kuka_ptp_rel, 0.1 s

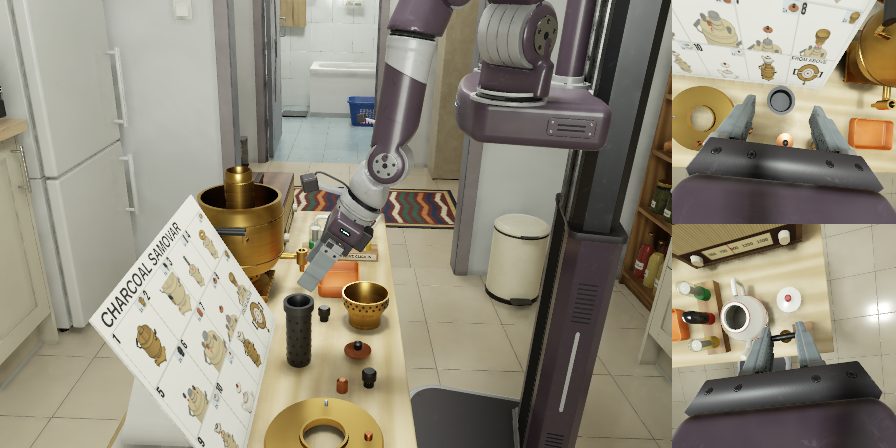R joints 20 28 78 77 143 30 4, 384 -233 146, 43 17 -89, 24 -97 -6, 33. L joints 52 18 84 69 123 26 15, 348 419 185, 52 7 -85, 13 -99 0, 76. Torso joints 851. Base. Camera 122 1208 608, 21 -90 -38, -97 -24 2

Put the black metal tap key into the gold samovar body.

R: PTP_REL {A1 -3.89, A2 -1.09, A3 -3.62, A4 3.67, A5 -2.36, A6 -2.63, A7 6.09}
R: GRIP(0.3)
